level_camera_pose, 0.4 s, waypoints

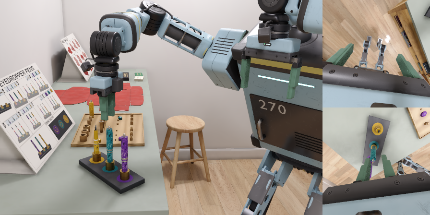R -151 333 910, 0 100 0, 35 0 94, 29. L 260 200 756, 0 100 0, -71 0 71, 110. Base. Camera 526, 1 32 95, 100 -2 0
R462583477500600500535500594029 L565550439500600500429500571110 B500500500

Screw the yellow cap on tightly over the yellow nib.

R451585514500600500506500600029
